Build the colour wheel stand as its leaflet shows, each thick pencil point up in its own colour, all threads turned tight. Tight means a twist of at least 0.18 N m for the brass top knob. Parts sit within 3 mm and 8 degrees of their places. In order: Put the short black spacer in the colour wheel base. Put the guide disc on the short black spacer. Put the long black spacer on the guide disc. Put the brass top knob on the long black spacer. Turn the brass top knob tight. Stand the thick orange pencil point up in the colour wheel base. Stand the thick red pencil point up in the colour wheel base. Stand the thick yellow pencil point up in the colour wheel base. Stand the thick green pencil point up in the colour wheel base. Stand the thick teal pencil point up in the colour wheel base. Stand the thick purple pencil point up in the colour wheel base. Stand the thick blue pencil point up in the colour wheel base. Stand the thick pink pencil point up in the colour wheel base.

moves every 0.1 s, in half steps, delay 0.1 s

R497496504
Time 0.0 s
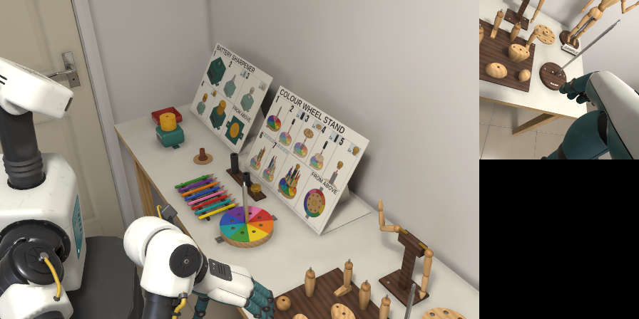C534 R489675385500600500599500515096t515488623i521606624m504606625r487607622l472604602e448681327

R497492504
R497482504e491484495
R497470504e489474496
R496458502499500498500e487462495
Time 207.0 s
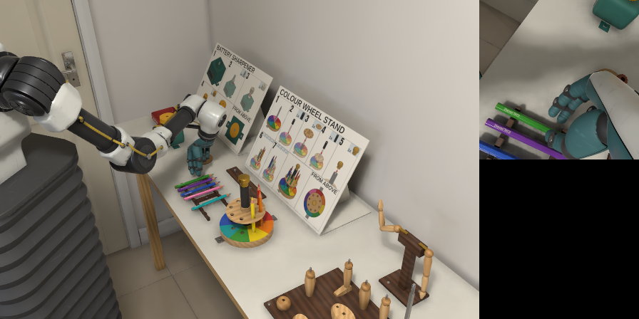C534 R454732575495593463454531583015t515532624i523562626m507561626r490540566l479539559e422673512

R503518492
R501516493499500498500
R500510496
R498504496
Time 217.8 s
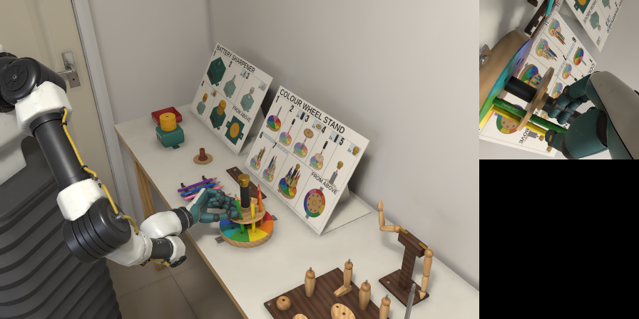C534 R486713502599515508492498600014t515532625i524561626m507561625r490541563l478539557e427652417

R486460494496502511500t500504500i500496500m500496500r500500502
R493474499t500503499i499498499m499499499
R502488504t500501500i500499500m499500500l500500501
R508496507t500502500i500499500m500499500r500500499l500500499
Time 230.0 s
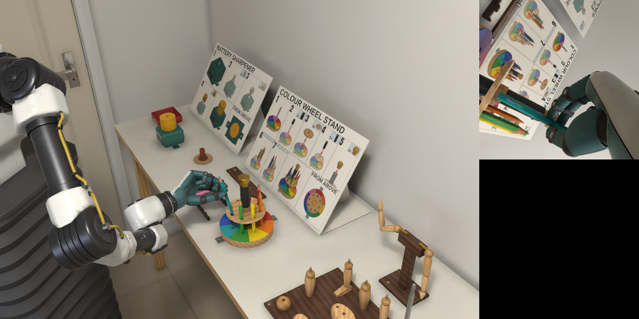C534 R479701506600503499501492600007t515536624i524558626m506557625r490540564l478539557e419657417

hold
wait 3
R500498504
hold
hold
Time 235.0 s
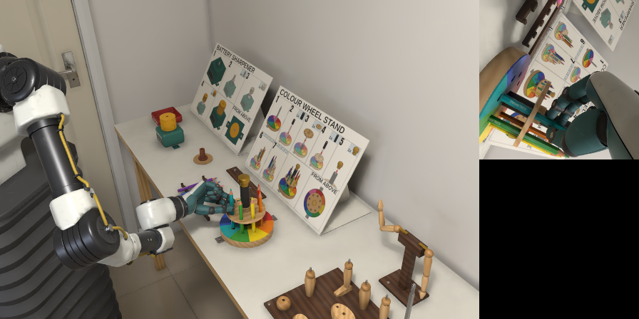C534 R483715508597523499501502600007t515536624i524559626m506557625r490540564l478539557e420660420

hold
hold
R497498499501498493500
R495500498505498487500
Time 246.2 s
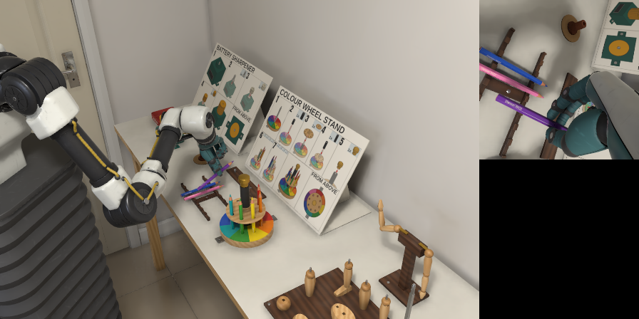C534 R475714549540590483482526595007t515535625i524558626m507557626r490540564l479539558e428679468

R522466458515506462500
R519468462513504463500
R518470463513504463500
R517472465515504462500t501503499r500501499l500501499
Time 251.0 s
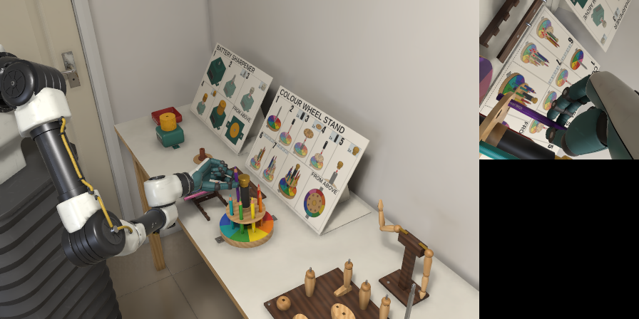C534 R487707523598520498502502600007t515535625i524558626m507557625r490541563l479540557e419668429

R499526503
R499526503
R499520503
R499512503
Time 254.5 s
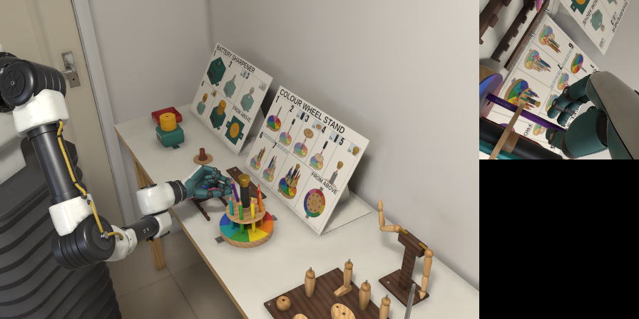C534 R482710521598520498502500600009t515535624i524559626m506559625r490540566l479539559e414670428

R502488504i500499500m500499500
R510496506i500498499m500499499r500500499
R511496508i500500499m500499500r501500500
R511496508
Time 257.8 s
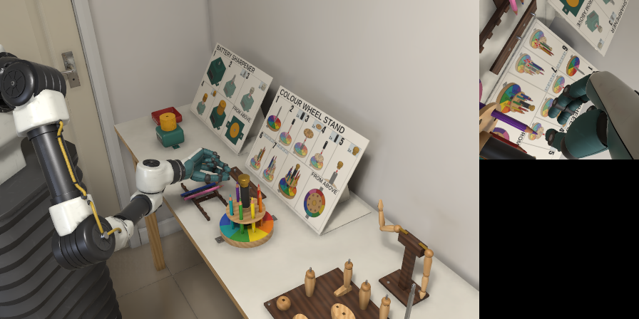C534 R480702526595532497501505600014t515532624i524561625m506561625r490540566l479539559e413671429

R482514537485496534500
R482518540484496536500
R482520540484496536500
R482518540485494538500
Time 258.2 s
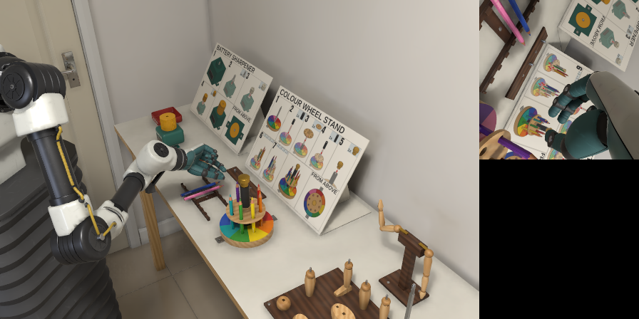C534 R476706533585553495497515599015t515532624i524562625m506561625r490540566l479539559e408678438

R483520539485496538500
R483518539484496536500
R482520537484496536500
R483520539484496536500
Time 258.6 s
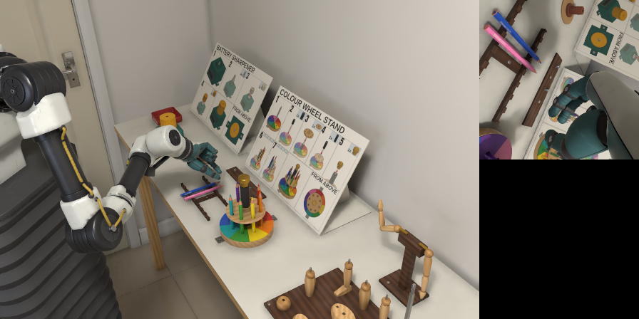C534 R473711541569572491489523597015t515532624i524562625m506561625r490540566l479539559e411682451

R485520538485496538500
R485520538484496536500
R485520538484496536500
R483520539484496536500
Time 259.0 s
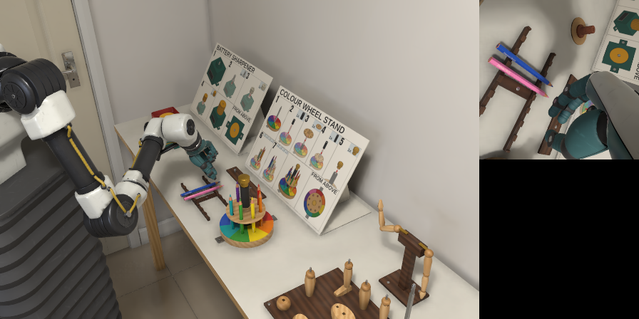C534 R469716548549585484479530593015t515532624i524562625m506561625r490540566l479539559e417684464

R485520538486496536500
R485520538486496536500
R485522538487496537500
R485522538485498538500
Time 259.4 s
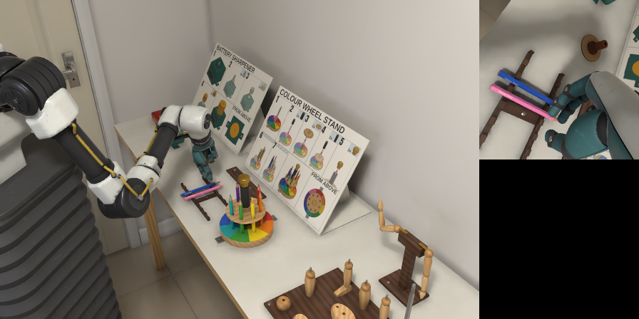C534 R465721555527593476468533589015t515532624i524562625m506561625r490540566l479539559e422682478

R484524536486498536500
R486524536487496533500
R488526530488496530500
R493524521491498522500
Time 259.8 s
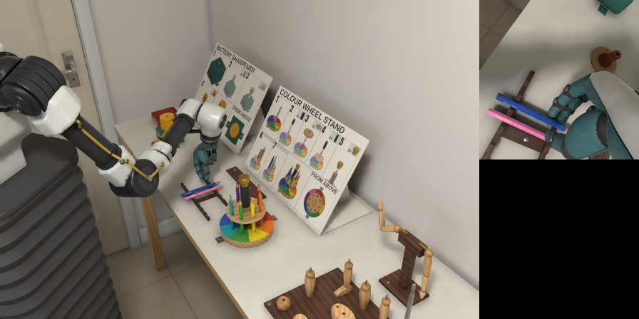C534 R462727562504594467458532585015t515532624i524562625m506561625r490540566l479539559e425678494

R493522512493498517500
R495512504
hold
hold
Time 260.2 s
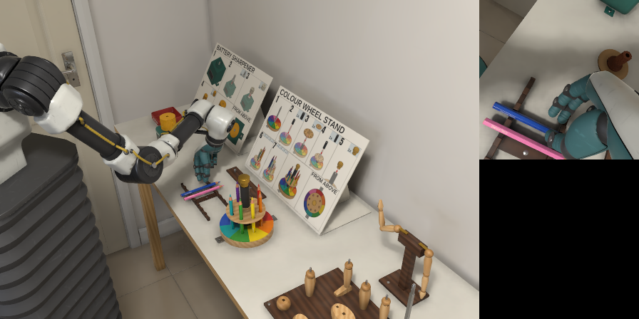C534 R461731565495592462454531583015t515532624i524562625m506561625r490540566l479539559e427675503

hold
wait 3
R496496497
hold
hold
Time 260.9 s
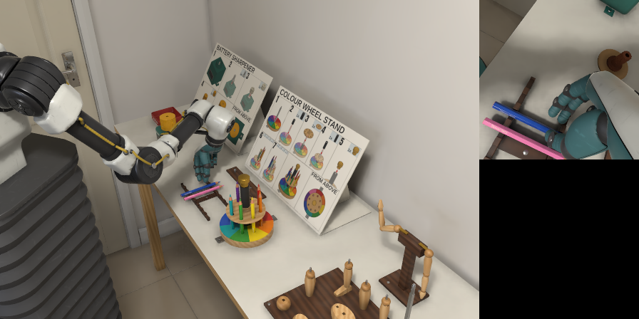C534 R461731564495593462454531583015t515532624i524562625m506561625r490540566l479539559e427675502

R499496498
hold
hold
R496506495
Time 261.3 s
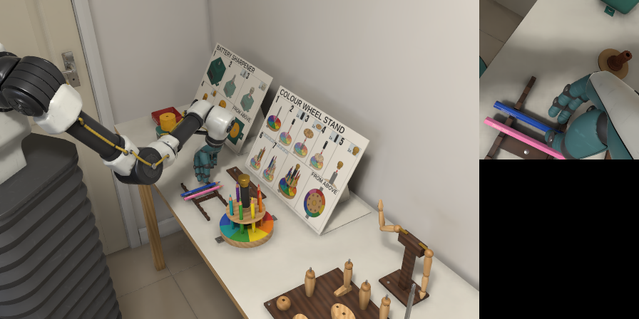C534 R461731564495593462454531583015t515532624i524562625m506561625r490540566l479539559e427675502

R496514491501500502500
R497520488
R500518491
R501516493
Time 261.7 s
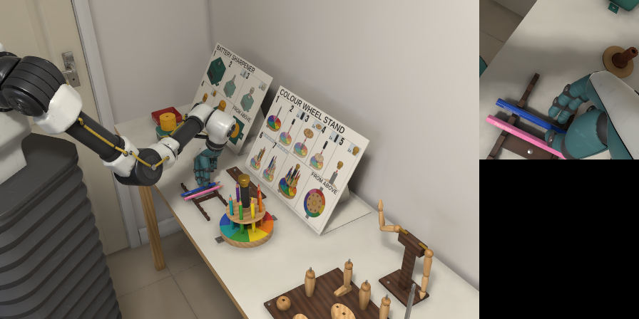C534 R461734563495593463454531583015t515532624i524562625m506561625r490540566l479539559e427675501

R500512496
hold
hold
hold
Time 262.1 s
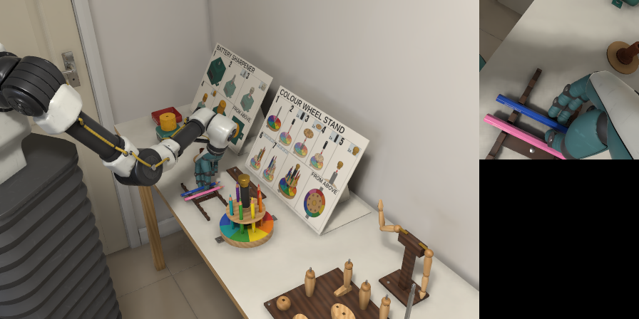C534 R461737562495593463454531583015t515532624i524562625m506561625r490540566l479539559e427675501

Rt500505500i500496500m500496500
hold
Ri500496500m500496500
Rt500504500i500496500m500496500
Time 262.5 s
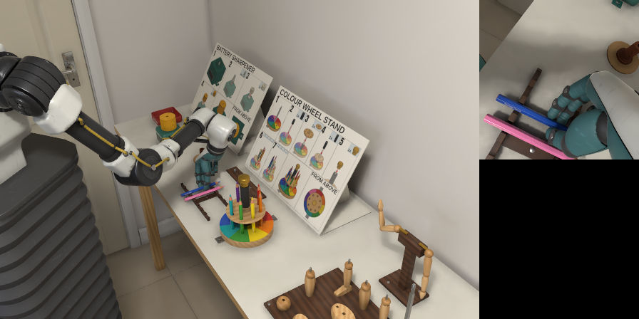C534 R461737562495593463454531583008t515535624i524559625m506558625r490540566l479539559e427675501

Rt500499500i500496500m500501500
Rt500502500i499500500m500499500r500500499
Rt500502499r500500498l500500499
Rt500505499i500500499m500498500
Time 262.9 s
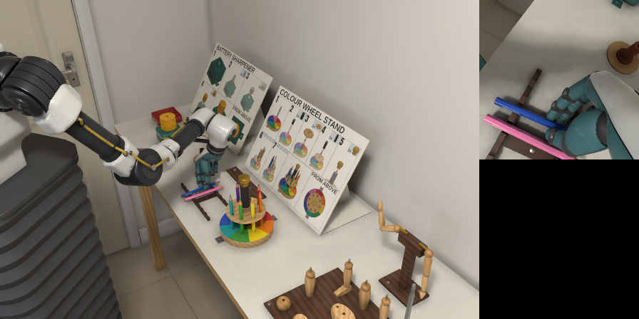C534 R461737562495593463454531583008t515535625i524557625m506557625r490540566l479539559e427675501

hold
Rt500503499r500500499l501500499
hold
R499494498m500498499
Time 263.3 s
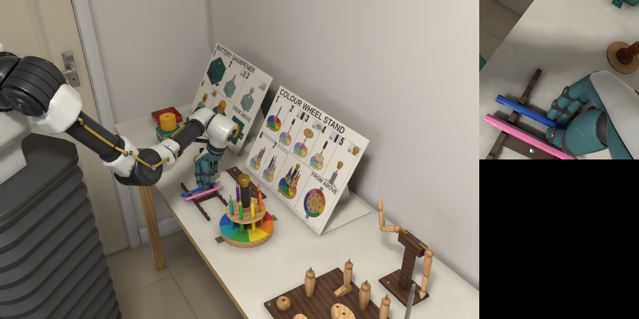C534 R461737562495593463454531583007t515536625i524558625m506557626r490540564l479539558e427675501

R498484496
R498470492500502496500
R499462476501502488500
R502456457501502479500
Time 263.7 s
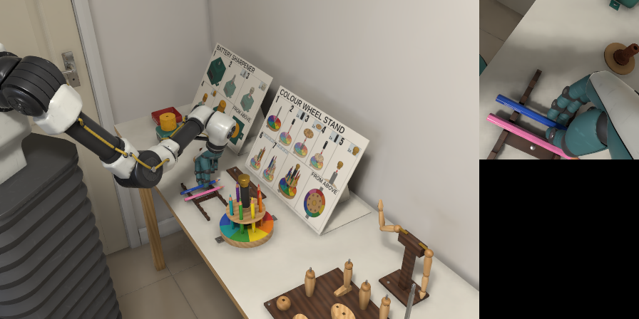C534 R461733561496593463455531584007t515535624i524557625m507557625r490540564l479539557e427676499

R505454436503504470500
R506452426505506464500
R507454423506506462500
R510456429506504462500
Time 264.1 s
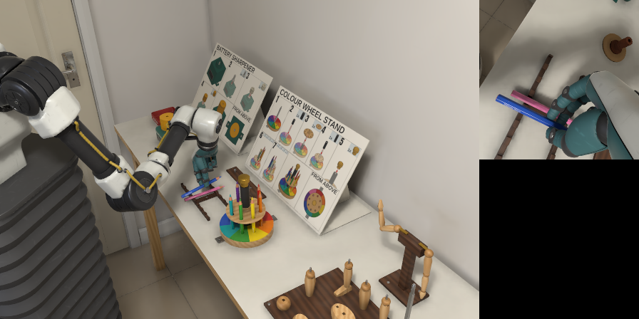C534 R463725549515593466465537586007t515535624i524557625m507557625r490540564l479539557e426680482

R513458434508504461500
R513462440510504460500
R511462444510504460500t501503499
R511464448512502461500
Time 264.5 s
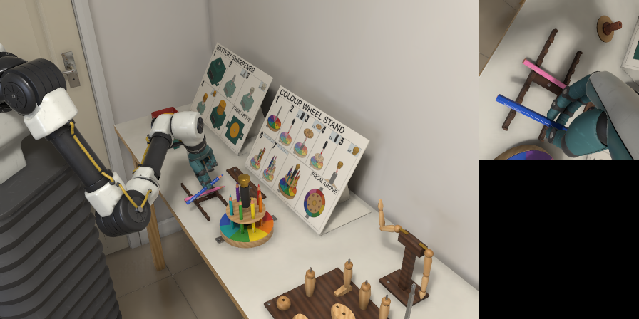C534 R467717536539587471478540589007t515535624i524557625m507557625r490540564l479539557e425680461

R511464455513502463500
R513466458515500462500
R511468463515500462500
R511472468515500462500
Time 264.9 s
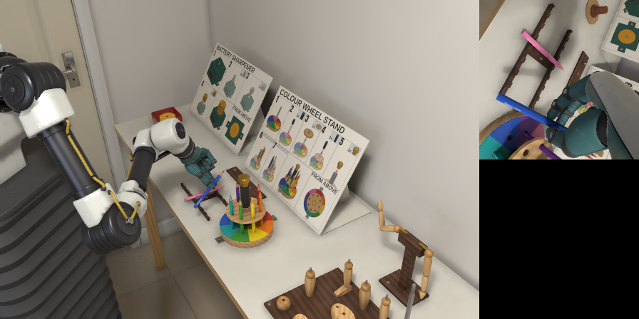C534 R471709526561577479489535593007t516535624i524558625m507556625r490540564l479539557e424674443

R510472471515498462500
R512474474517498461500
R511476477518496463500
R510480480518496463500
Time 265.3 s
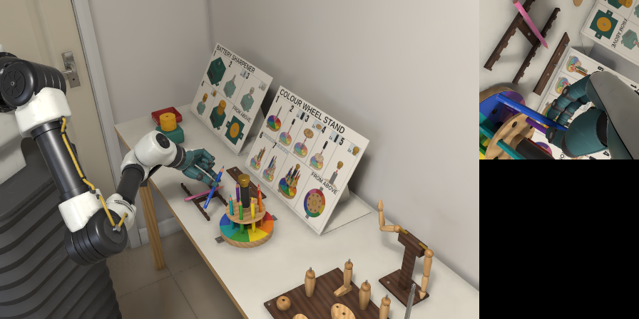C534 R474703521579560487497525597007t516535624i524558625m507556625r490540564l479539557e420668429

R509482482518496463500
R508486485520496464500
R508490489520494464500
R508494489520494464500
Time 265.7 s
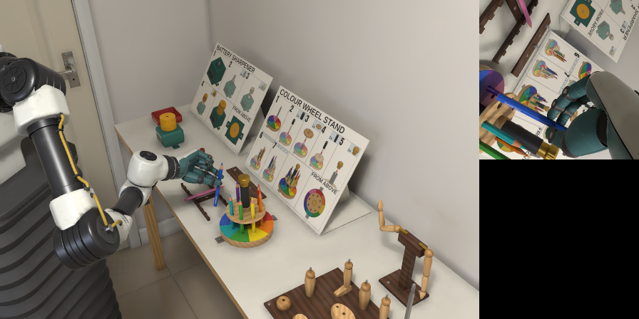C534 R476699517592540497498513599007t516535624i524558625m507556625r490540564l479539557e420661420

R507498492520494464500
R505500493519494466500
R505504496518494469500
R505506496516494474500
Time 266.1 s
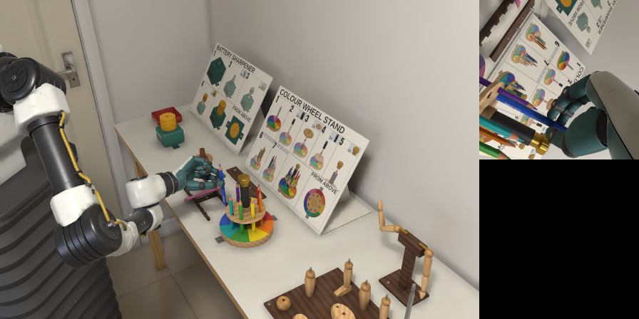C534 R478698515598517504496500600007t516535624i524558625m507556625r490540564l479539557e422657418

R504512498511496481500
R502514499507498488500
R501510502
R499502503501498497500
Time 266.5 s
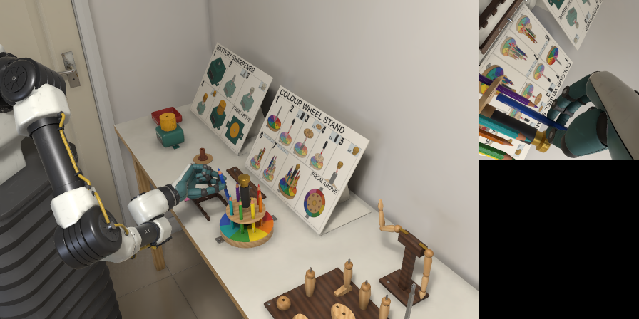C534 R479701514600504507493493599007t516535624i524558625m507556625r490540564l479539557e421659419

hold
hold
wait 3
R498498505
hold
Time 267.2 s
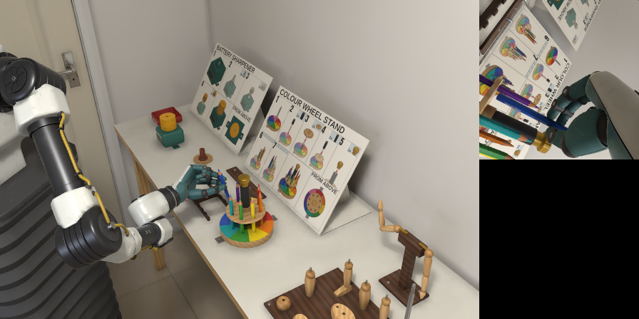C534 R479701514600504508492493599007t516535624i524558625m507556625r490540564l479539557e421659419

hold
hold
R502504504499502498500
R503508505496502497500
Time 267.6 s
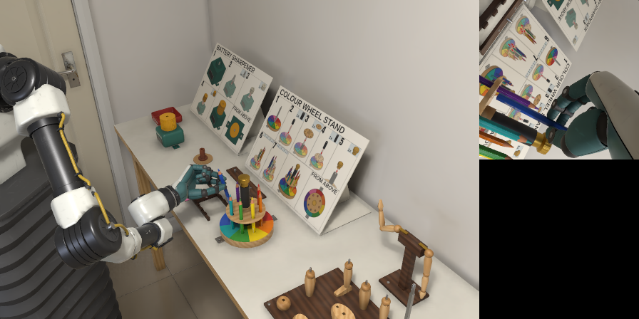C534 R479701514600504508492493599007t516535624i524558625m507556625r490540564l479539557e421659419

R502508504
R499504503
hold
R496500500
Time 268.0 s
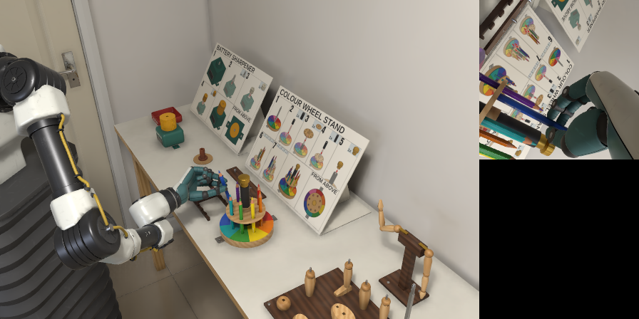C534 R479703515600503507493494600007t516535624i524558625m507556625r490540564l479539557e420661420

R494498501
R494498501
R496498502
R496500502
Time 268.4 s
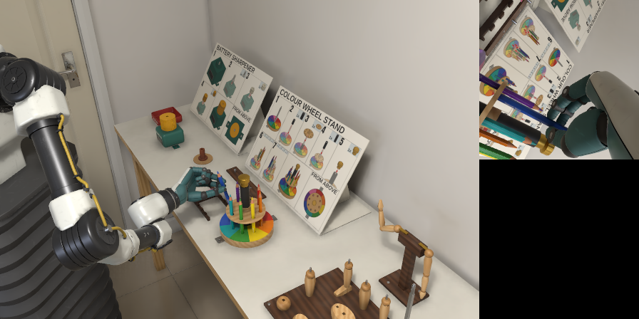C534 R478703514600503507493494600007t516535624i524558625m507556625r490540564l479539557e419661420

R499502503498500501500
R503502505495500504500
R511500508494500512500
R516498510491500518500
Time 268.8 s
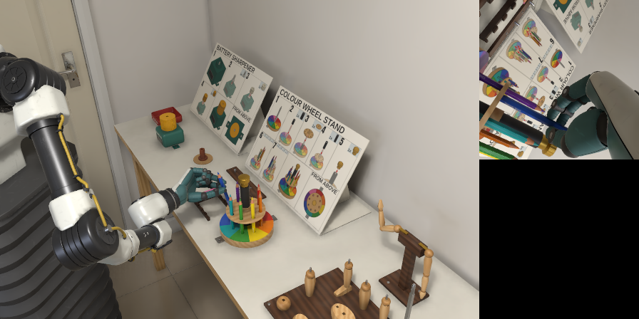C534 R479704514600505507493496600007t516535624i524558625m507556625r490540564l479539557e419661420

R517500512490500520500
R515500513489500519500
R509502509491500513500
R505504506494500510500
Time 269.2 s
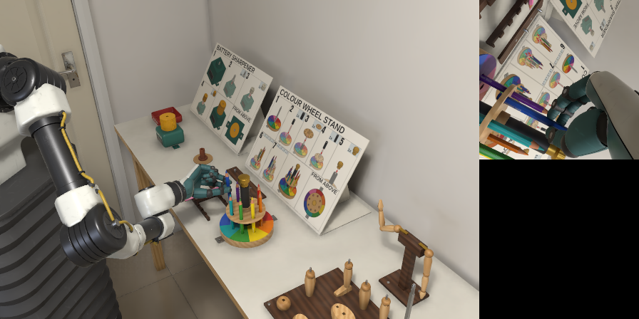C534 R482705516598518506493502600007t516535624i524558625m507556625r490540564l479539557e423658420

R502512504496500506500
R500518504
R499526503499500503500
R499528503
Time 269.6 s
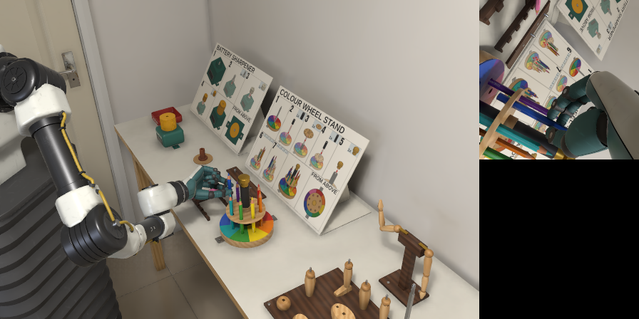C534 R483708517597522506493503600007t516535624i524558625m507556625r490540564l479539557e423659421

R499524503
R499518503
R499512503
R498508501
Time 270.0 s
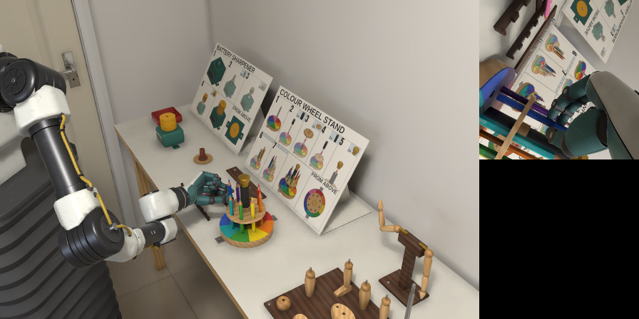C534 R483713517597523506493504600007t516535624i524558625m507556625r490540564l479539557e421662422

hold
hold
R499498503
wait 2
R498498505496500497500
R496500506494498496500
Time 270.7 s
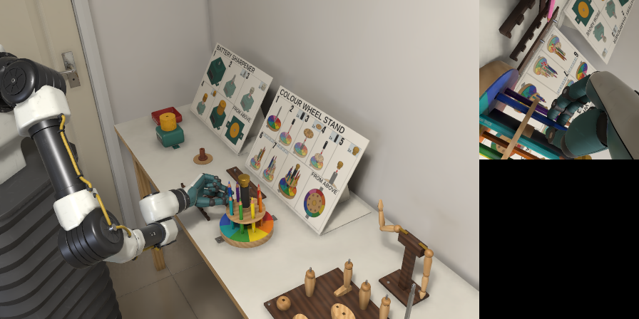C534 R483714516597523506493504600007t516535624i524558625m507556625r490540564l479539557e420663423

R496502506
R499504503497500499500
R499506503
R499506503
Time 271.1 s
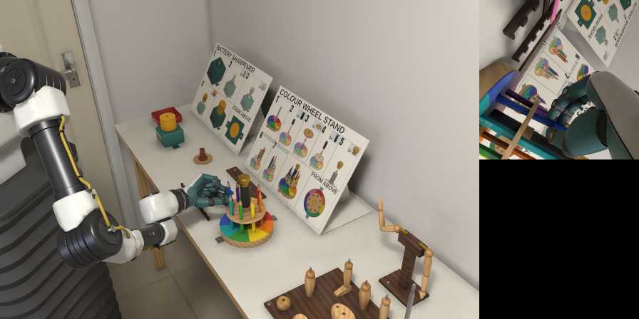C534 R482715517597521506492506600007t515535624i524557625m507556625r490540564l479539557e419664423

R499500503
R499494503
hold
hold
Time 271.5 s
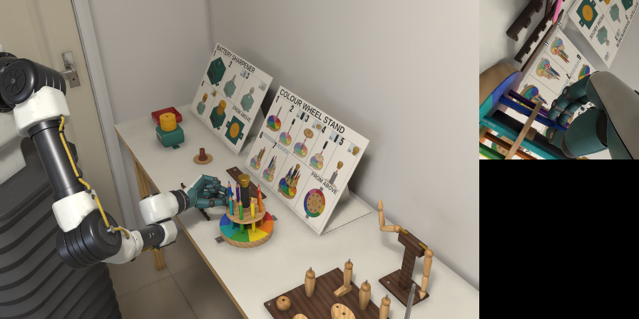C534 R482715517597522506493507600006t515535624i524557625m507556625r490540564l479539557e419664424

hold
R496496502503500492500
R494498501505498487500
R495500503506498488500
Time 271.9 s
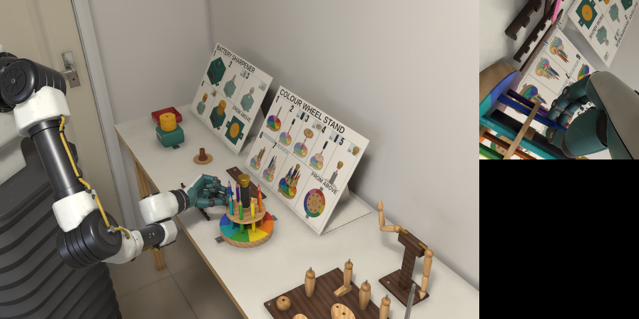C534 R482715517598520506493506600006t515535624i524557625m507556625r490540564l479539557e419664424

R496500502504500494500
R499500503t500501500m500499500
R497498504501500497500t500499500i500501500m500501500
R487494502t500497500i500504500m500503500
